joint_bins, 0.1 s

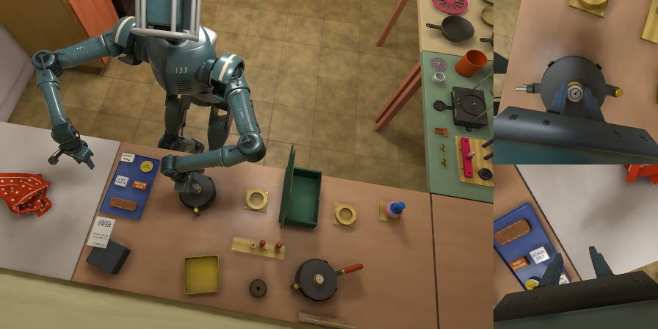R joints 93 43 -98 92 -93 79 -131, 532 -210 123, 14 1 -99, 0 -100 -1, 50. L joints 99 41 -110 105 -91 94 -10, 427 241 100, -9 32 -94, 96 29 1, 28. Torso joints 369. Base. Camera 731 570 1335, -36 -13 -92, -41 91 3

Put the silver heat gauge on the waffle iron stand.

128 128 128 128 128 128 128 115 127 127 127 126 129 129 127 1 128 128 128 128
